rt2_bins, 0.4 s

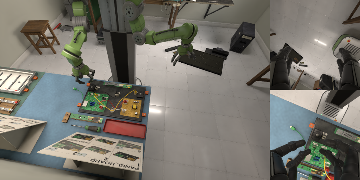R 396 -122 140, -9 -6 -99, -39 92 -2, 44, tips 18 -30 130, 18 30 131, -18 20 146, -18 -19 146. L 126 524 175, -17 20 -96, 34 -90 -25, 126, tips 18 74 147, 18 -74 147, -18 -74 147, -18 74 147. Base. Camera 870 282 825, -55 -8 -83, -16 99 1

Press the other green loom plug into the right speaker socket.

0 132 98 122 105 179 175 166 128 128 128 128 128 128 128 128 128 128 128 128 128 128 128 128 128 128 0 128 128 128 128 128 128 128 128 128 128 128 128 128 128 128
